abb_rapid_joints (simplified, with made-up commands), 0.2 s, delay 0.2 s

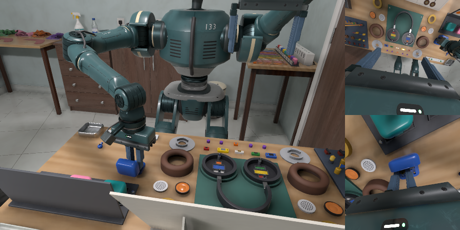R joints 91 25 -105 81 -87 76 -113, 519 -115 833, 0 0 -100, -20 -98 0, 17. L joints 136 26 -118 71 -50 99 -141, 494 175 1168, 0 0 -100, 0 -100 0, 110. Torso joints 338. Base. Camera 1017 75 1268, -87 -15 -47, -17 99 1
T_ROB_R: MoveAbsJ [91.0,25.1,-104.9,81.4,-87.0,76.1,-112.5], v10, fine, tool0;
T_ROB_R: g_MoveTo 16.7;
T_ROB_L: MoveAbsJ [136.5,25.5,-118.3,71.5,-49.9,99.2,-141.3], v10, fine, tool0;
T_ROB_L: g_MoveTo 110.0;
Set_torso [338.2];
Set_base [0.0,0.0,0.0];

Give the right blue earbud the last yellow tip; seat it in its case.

T_ROB_R: MoveAbsJ [94.2,30.8,-104.8,95.2,-87.6,77.3,-92.6], v300, fine, tool0;
T_ROB_R: g_MoveTo 20.7;
